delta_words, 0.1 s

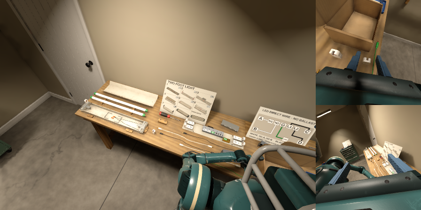R 674 513 282, -84 12 53, 54 15 83, 110. L 652 978 277, 71 66 -22, -29 -1 -96, 45. Base. Camera 1050, 1 76 65, 100 -1 0

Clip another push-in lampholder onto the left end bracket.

L down 21 near 1 B500500500
